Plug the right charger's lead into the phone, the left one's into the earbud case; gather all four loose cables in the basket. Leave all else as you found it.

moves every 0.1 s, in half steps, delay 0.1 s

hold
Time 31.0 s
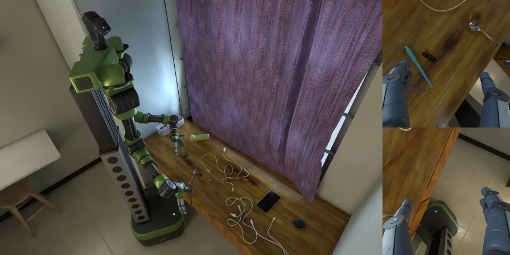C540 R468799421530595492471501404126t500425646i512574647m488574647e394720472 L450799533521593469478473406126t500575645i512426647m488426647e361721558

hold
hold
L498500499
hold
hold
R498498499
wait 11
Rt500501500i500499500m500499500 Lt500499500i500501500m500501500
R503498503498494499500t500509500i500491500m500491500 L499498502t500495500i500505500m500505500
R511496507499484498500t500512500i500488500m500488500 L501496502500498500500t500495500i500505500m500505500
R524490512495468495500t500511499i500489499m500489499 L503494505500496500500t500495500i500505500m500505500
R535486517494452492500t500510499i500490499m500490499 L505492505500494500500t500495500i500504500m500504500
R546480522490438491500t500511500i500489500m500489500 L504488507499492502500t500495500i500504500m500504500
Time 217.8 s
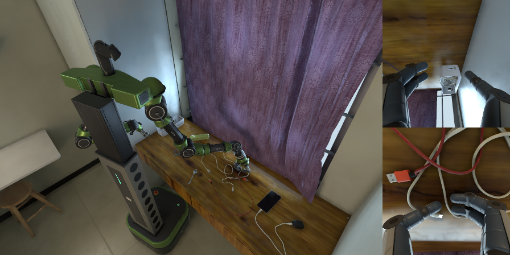C540 R564824493497600502422496562014t500484629i512515631m488515630e470746484 L374789580530589535439489579070t500544644i512457645m488457645e292732505

Rt500504501i500495500m500495500
Rt500505500i500495500m500495500
Rt500505500i500495500m500495500
Rt500505500i500495500m500495500
R498500499t500505500i500495500m500495500
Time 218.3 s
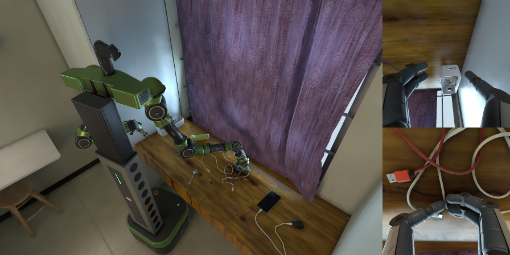C540 R564824493497600502422496562000t500490629i512508631m488508631e470746484 L374789580530589535439489579070t500544644i512457645m488457645e292732505

R498502499t500505500i500494500m500495500
Rt500505500i500494499m500494500
Rt500503498i500497497m500497498
Rt500508494i500492494m500493495
Rt500513490i500489492m500490492
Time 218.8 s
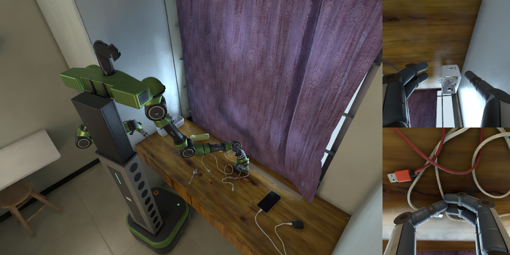C540 R564824493497600502422497562000t500494630i512504632m488504632e470746484 L374789580530589535439489579070t500544644i512457645m488457645e292732505

Rt500514490i500488492m500489493
R498500499
hold
Ri500489493
hold
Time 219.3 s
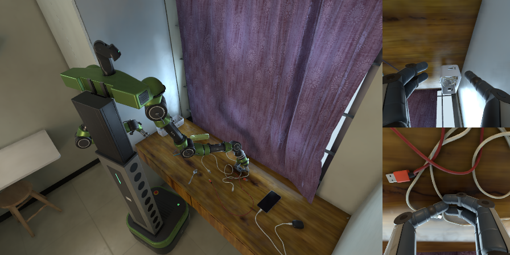C540 R564825493497600502422496562000t500495629i512503631m488503630e470746484 L374789580530589535439489579070t500544644i512457645m488457645e292732505

hold
R498486499500502500500
R498470499501504498500
R495440503500508492500
R493414504502512484500
R487386509502520476500
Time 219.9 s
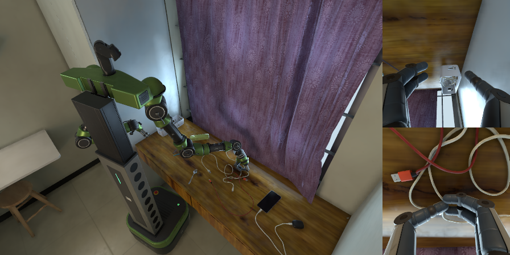C540 R563821494498600502423497564000t500495629i512503631m488503630e469747484 L374789580530589535439489579070t500544644i512457645m488457645e292732505

R484368512504528470500
R478358519507532467500
R475354522510532470500
R472356526511530474500
R471356530512528478500
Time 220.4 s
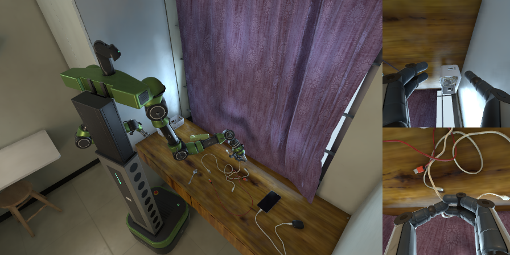C540 R561795497519598504437509577000t500495629i512503631m488503630e457750482 L374789580530589535439489579070t500544644i512457645m488457645e292732505

R469360533511524482500
R466360536508520484500
R462362542502512484500
R459364547494506482500
R456366550487498480500
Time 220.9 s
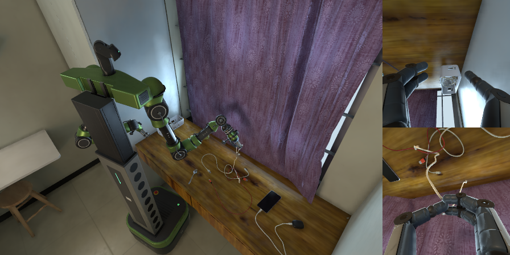C540 R555766503534594506451512587000t500495629i512503631m488503630e455750484 L374789580530589535439489579070t500544644i512457645m488457645e292732505

R453370554483494479500
R456380550481492478500
R462398544482492483500
R471424532485494488500
R480448522490496491500
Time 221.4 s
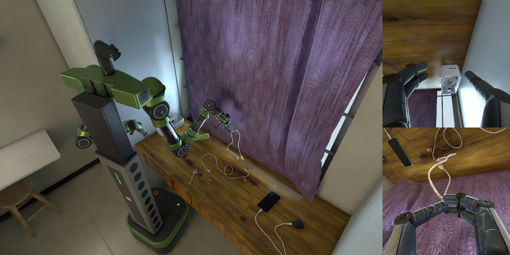C540 R546740513547588497452529583000t500495629i512503631m488503630e457749490 L374789580530589535439489579070t500544644i512457645m488457645e292732505

R489472511
hold
hold
hold
hold
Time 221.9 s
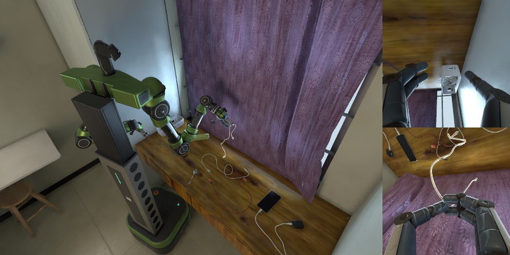C540 R544734516551586494452535580000t500495629i512503631m488503630e458749493 L374789580530589535439489579070t500544644i512457645m488457645e292732505

hold
hold
R499498498
hold
hold
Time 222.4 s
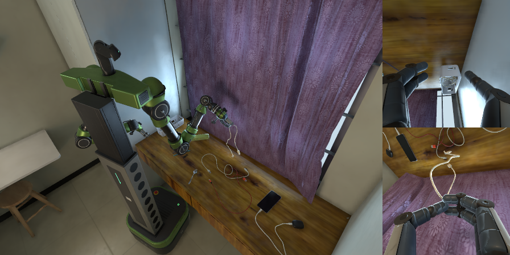C540 R544734516551586494452535580000t500495629i512503631m488503630e458749493 L374789580530589535439489579070t500544644i512457645m488457645e292732505

hold
hold
hold
hold
hold
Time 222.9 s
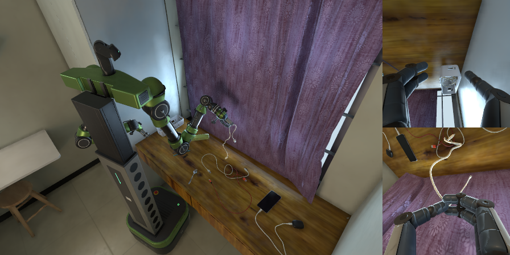C540 R544733516551586494452534580000t500495629i512503631m488503630e458749493 L374789580530589535439489579070t500544644i512457645m488457645e292732505

hold
hold
hold
hold
hold
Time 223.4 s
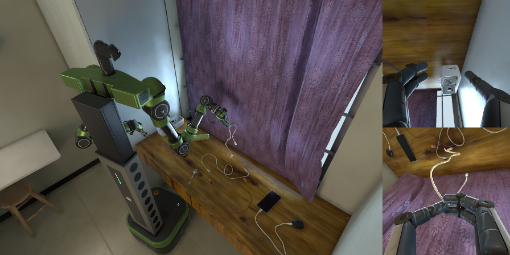C540 R544733516551586494452534580000t500495629i512503631m488503630e458749493 L374789580530589535439489579070t500544644i512457645m488457645e292732505

hold
hold
hold
R495498503500498500500
R490498508500496500500
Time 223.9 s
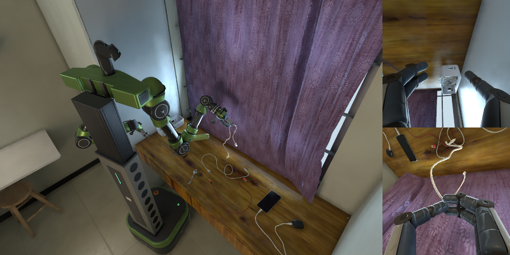C540 R544733516551586494452534580000t500495629i512503631m488503630e458749493 L374789580530589535439489579070t500544644i512457645m488457645e292732505

R480498520500492500500
R470498529499488502500
R457498545499484502500
R446498556499480502500
R434496571501474502500
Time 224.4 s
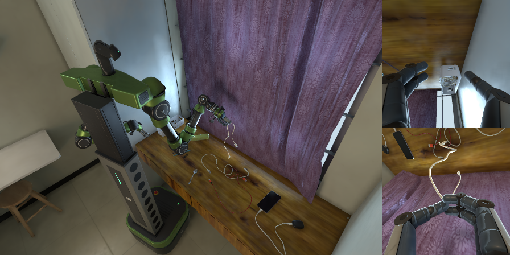C540 R540733521551586497446534577000t500495629i512503631m488503630e456749493 L374789580530589535439489579070t500544644i512457645m488457645e292732505

R424496583501470502500
R412494597501464502500
R404494605503462503500
R396494611505460503500
R393496615509462504500
